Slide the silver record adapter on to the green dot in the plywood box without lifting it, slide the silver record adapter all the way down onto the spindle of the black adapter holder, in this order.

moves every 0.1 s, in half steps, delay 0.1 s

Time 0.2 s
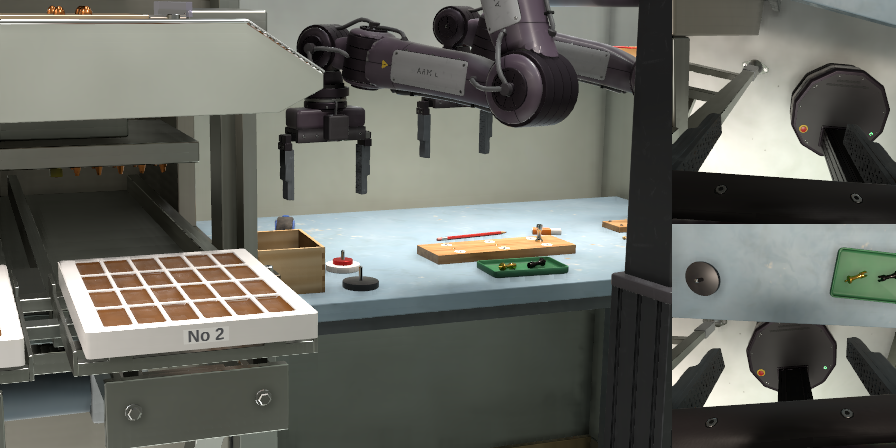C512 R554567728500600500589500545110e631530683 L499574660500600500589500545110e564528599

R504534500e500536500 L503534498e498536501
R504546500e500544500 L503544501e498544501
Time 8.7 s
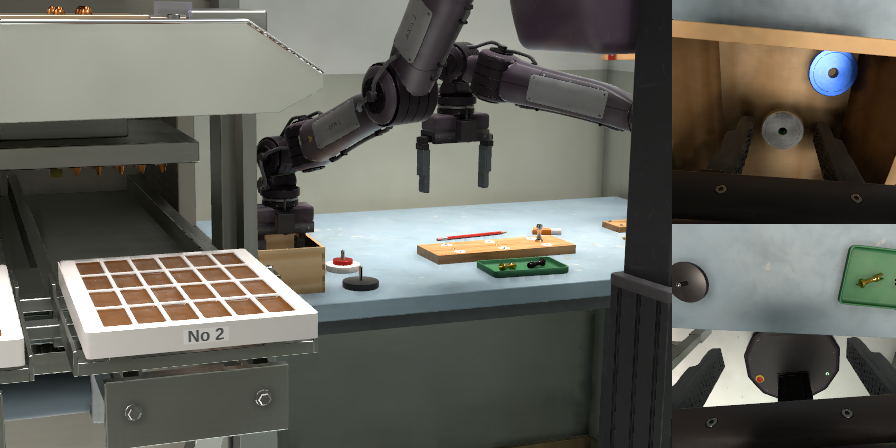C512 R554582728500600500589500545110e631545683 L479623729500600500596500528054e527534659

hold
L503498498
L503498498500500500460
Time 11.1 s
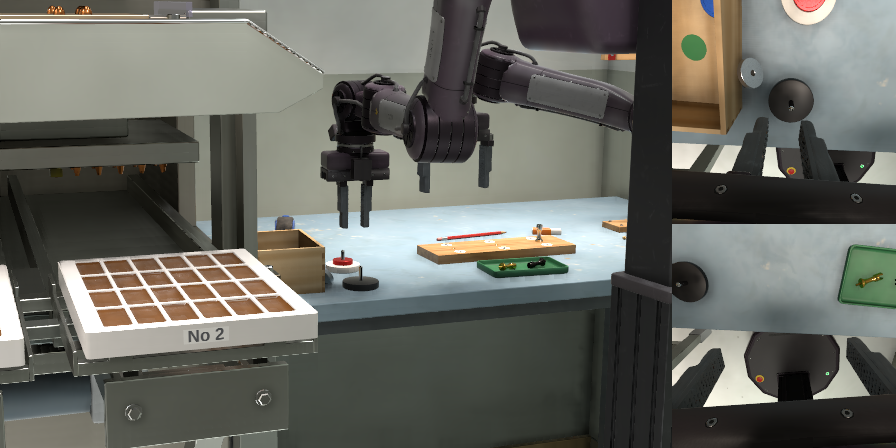C512 R554582728500600500589500545110e631545683 L512598724499600500596501528027e540546639

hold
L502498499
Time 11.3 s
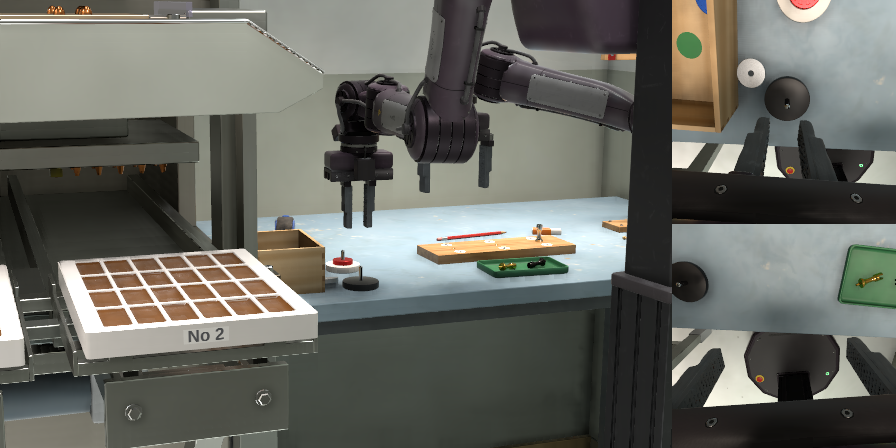C512 R554582728500600500589500545110e631545683 L512598724500600500596500528018e540546639

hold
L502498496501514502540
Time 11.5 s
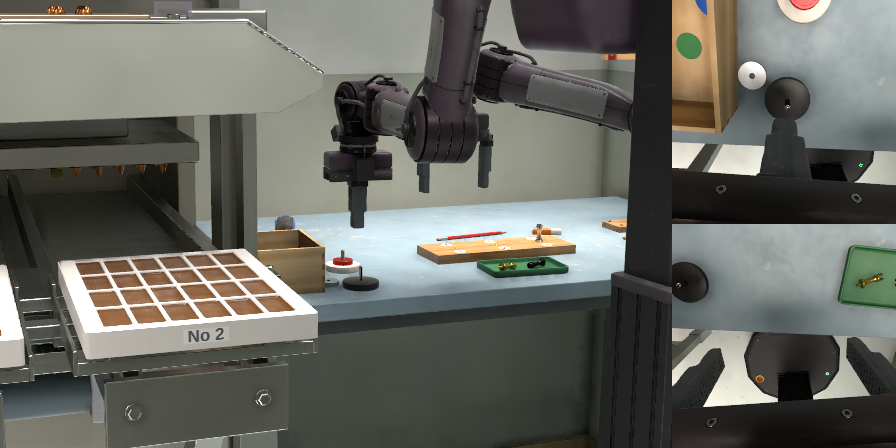C512 R554582728500600500589500545110e631545683 L512598725500600500596500528000e540546639

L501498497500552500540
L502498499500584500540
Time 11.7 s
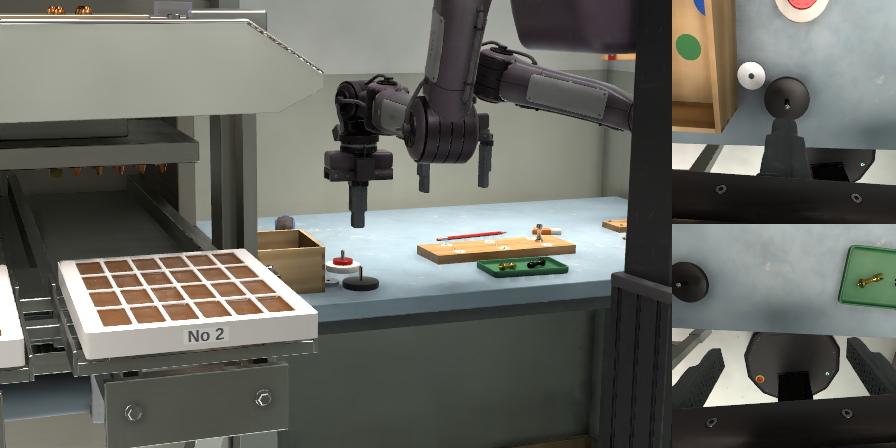C512 R554582728500600500589500545110e631545683 L512598724499600500597501524000e540546639

L502500499500600500540
L501500497498604501540
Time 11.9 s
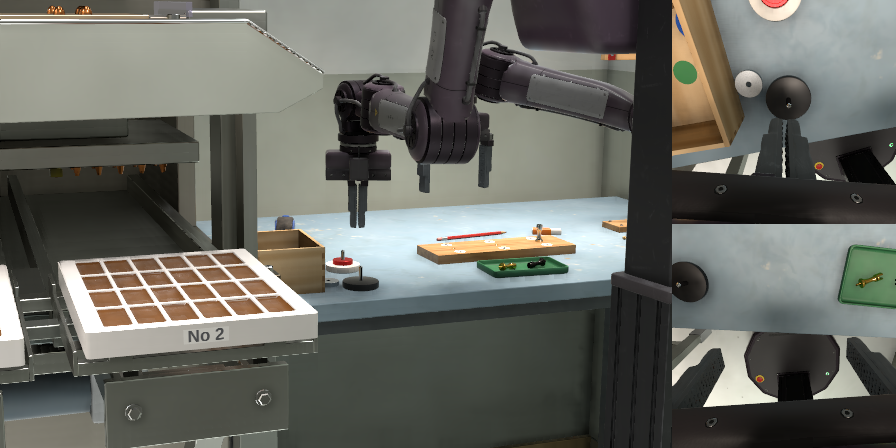C512 R554582728500600500589500545110e631545683 L512598724500600500600500493010e541546638

L502498499498606501528
L500498500500596500500
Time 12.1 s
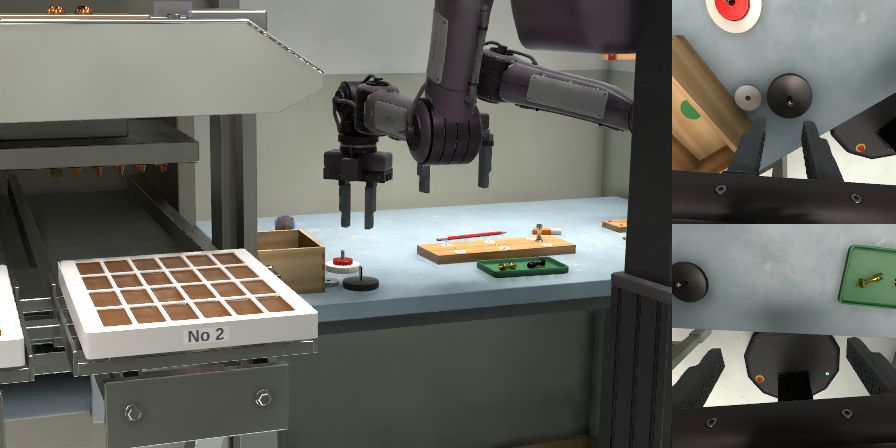C512 R554582728500600500589500545110e631545683 L512598724499600500589500454039e541546638

L494500501502566499500
L483502503500542500500
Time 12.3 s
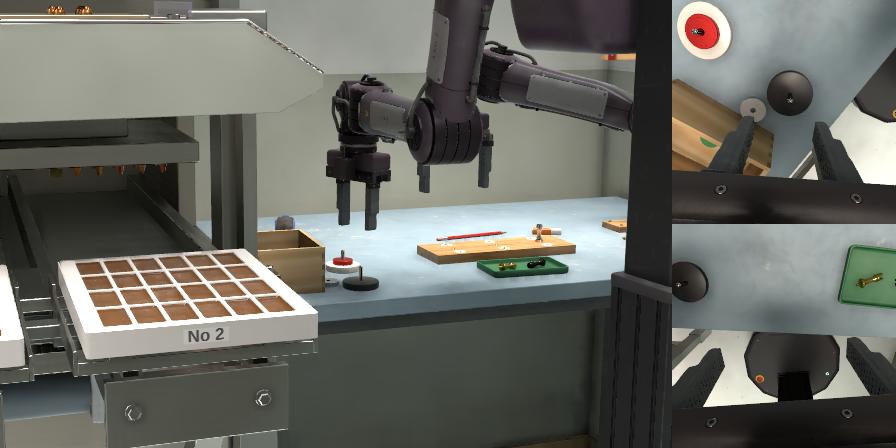C512 R554582728500600500589500545110e631545683 L512598724499600500566500425052e541546638

L468502506500536500500
L458508507500534500500
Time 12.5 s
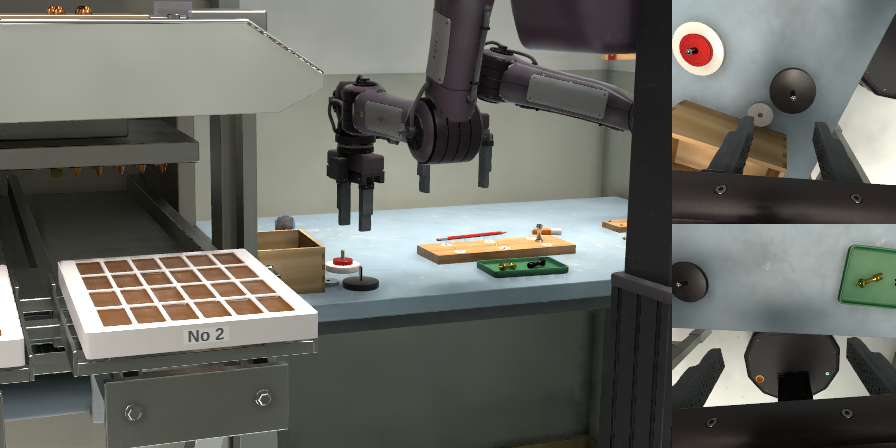C512 R554582728500600500589500545110e631545683 L510599725499600500552500414052e541546640

L454522509499532498500
L460538508500526500500
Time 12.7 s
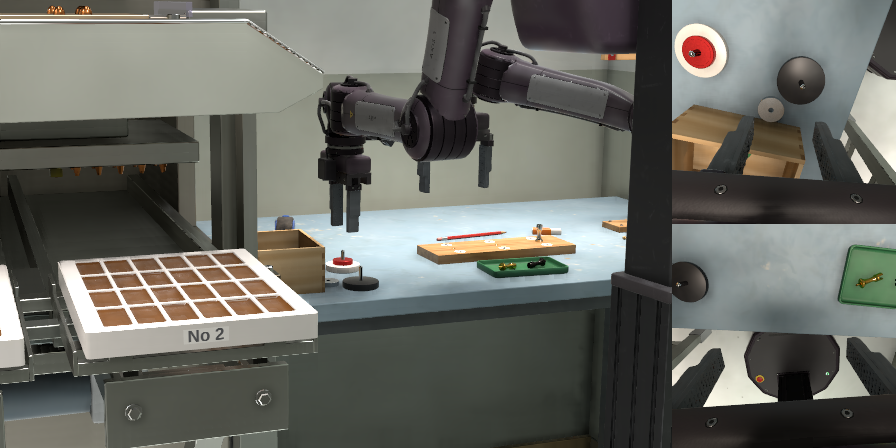C512 R554582728500600500589500545110e631545683 L506600726500600500540500408052e539545642

L478552502
L496560498
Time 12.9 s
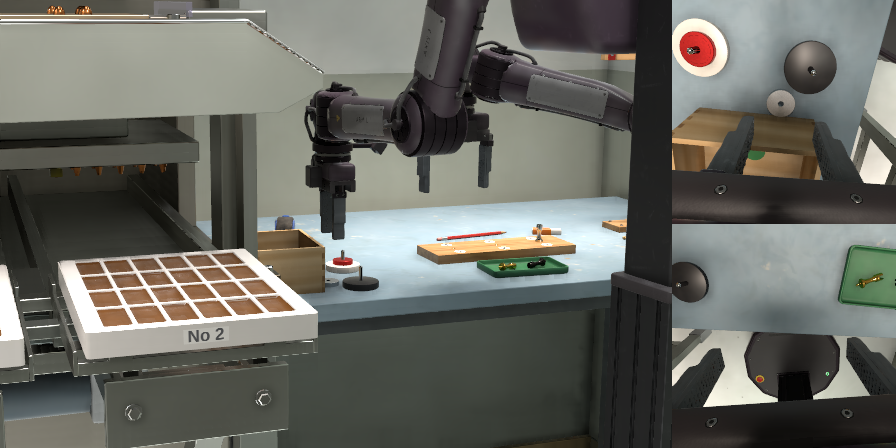C512 R554582728500600500589500545110e631545683 L501604727500600500530499405052e535543644

L502558499
L502552499
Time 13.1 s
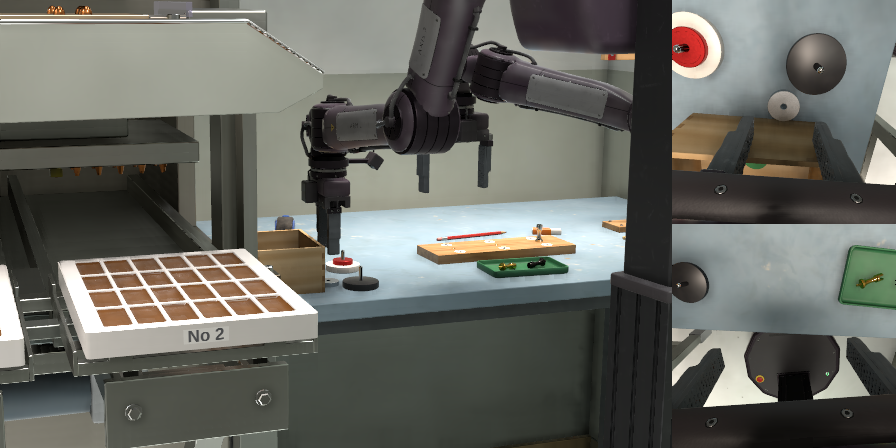C512 R554582728500600500589500545110e631545683 L500611727500600500529500404052e533543644

L502542499
L501532497
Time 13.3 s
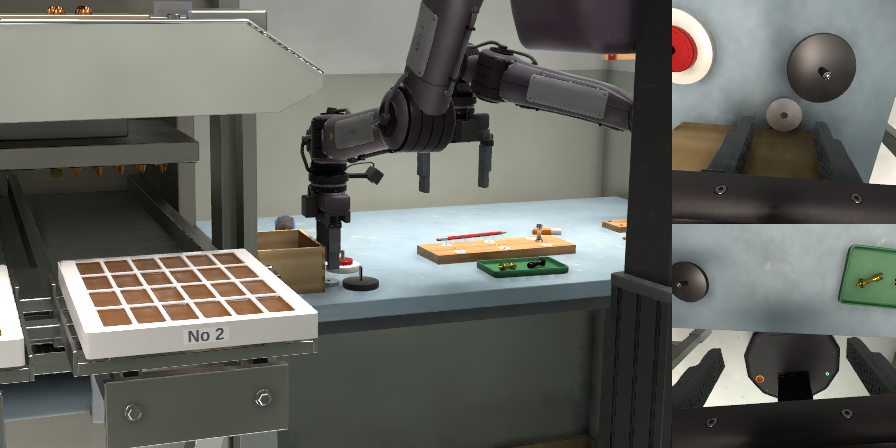C512 R554582728500600500589500545110e631545683 L500617727500600500529500404052e532542645

L502522499
L503516498
